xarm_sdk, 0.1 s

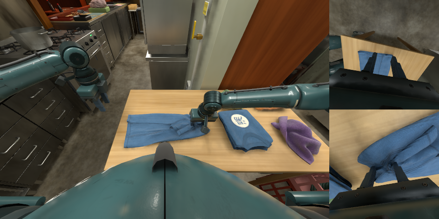R 432 -172 824, 20 0 -98, 0 100 0, 48. L 436 261 963, 0 0 -100, 100 0 0, 40. Base. Head 0 49. Camera 107 0 1306, 66 0 -75, 0 -100 0
right.set_servo_cartesian([432.3, -172.1, 823.6, 179.8, 11.4, -179.9])
right.set_gripper_position(374)
left.set_servo_cartesian([436.1, 261.2, 962.5, -179.9, 0.1, 90.0])
left.set_gripper_position(306)
base.move(0.0, 0.0, 0.0)
head.move(0.1, 48.8)

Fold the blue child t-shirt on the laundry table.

right.set_servo_cartesian([432.4, -174.6, 823.2, 179.9, 11.4, -180.1])
right.set_gripper_position(396)
left.set_servo_cartesian([436.1, 261.1, 962.5, -179.9, 0.1, 90.0])
base.move(0.0, -0.3, 0.0)
